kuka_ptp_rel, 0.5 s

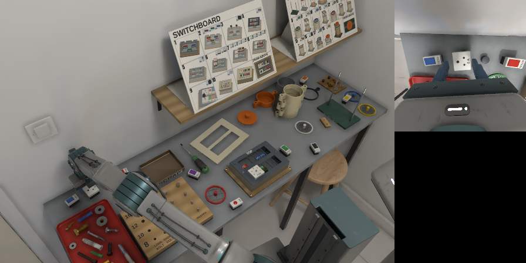R joints 57 71 -19 51 21 49 1, 372 -668 57, 7 -20 -98, -96 -27 -1, 56. Torso joints 552. Base. Camera 322 181 1182, -31 -60 -74, -89 45 0

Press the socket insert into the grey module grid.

PTP_REL {A1 0.39, A2 0.68, A3 0.05, A4 -0.70, A5 -0.03, A6 0.17, A7 -0.12}
